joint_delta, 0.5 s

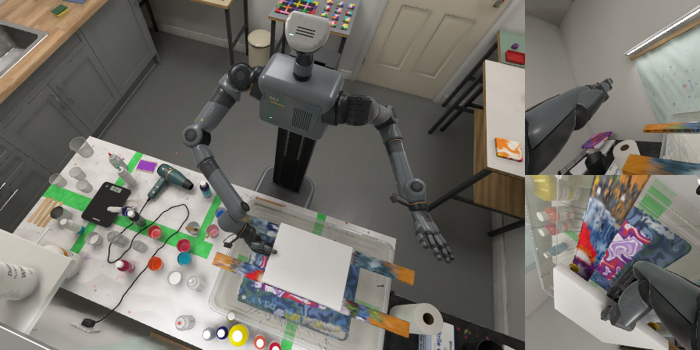R joints 54 32 -69 84 106 -33 123, 575 138 254, 1 100 8, 6 8 -99, 9, tips 17 22 123, 24 48 124, 6 47 123, -13 47 121. L joints -46 29 33 110 -54 2 119, 363 611 355, 73 17 -67, -49 -55 -67, 28, tips 58 -103 74, 33 -143 97, 6 -153 101, -22 -144 97. Torso joints 802. Base. Camera 804 178 1365, -42 -18 -89, -41 91 1

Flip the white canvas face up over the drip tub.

R468479523469520498444491t508557469i497466476m500482488r500496498 L500499501500500501499501i500500500r500500499 B500500500
